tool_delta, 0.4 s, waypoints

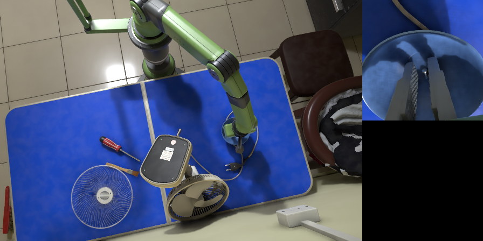R 218 1188 172, 0 100 0, -98 0 -20, 16. Camera 1193, 0 98 19, 100 0 0

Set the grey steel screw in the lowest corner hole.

R502502502500500502484
